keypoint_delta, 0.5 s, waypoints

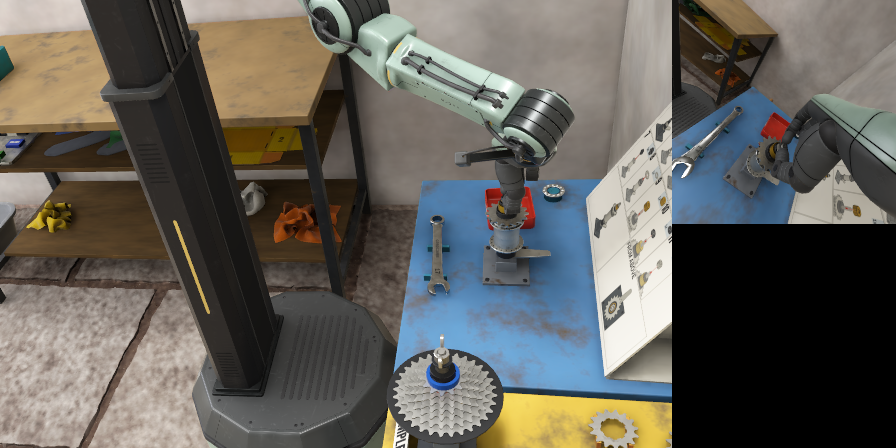R 184 713 905, 1 100 4, 9 -4 100, 4, tips 23 39 129, 24 69 131, 8 54 76, -13 51 67. Base. Camera 1679, -9 62 78, 99 14 0

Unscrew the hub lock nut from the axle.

R500501501504500506490500496t502521488i505479486m500500500r500499501 B500500500
